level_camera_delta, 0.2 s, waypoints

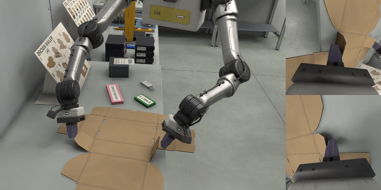R -239 726 841, 13 87 -48, -95 25 19, 0. L 116 704 782, -51 84 -18, -86 -49 14, 0. Base. Camera 762, 3 53 85, 100 -5 0

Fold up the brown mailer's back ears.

R499499501501500502501 L500501501500500500501 B500500500
